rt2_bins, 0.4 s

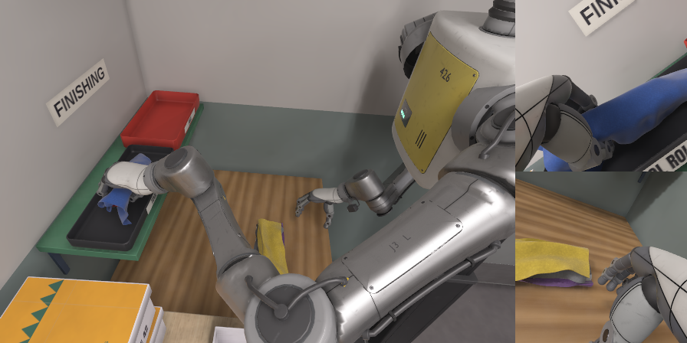R 267 -94 93, 14 14 -98, 89 -45 6, 84, tips 10 1 134, 25 101 135, 7 101 136, -11 101 132. L 769 121 370, 42 -8 -91, -90 10 -42, 9, tips 17 -38 133, 25 -66 135, 6 -62 134, -12 -59 131. Base. Camera 437 574 885, 3 -75 -66, -100 -8 4

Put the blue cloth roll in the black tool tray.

0 128 128 128 128 128 128 49 128 128 128 128 128 128 128 128 128 128 128 128 125 127 123 128 156 125 254 128 128 128 128 128 128 128 128 128 128 128 128 128 128 128
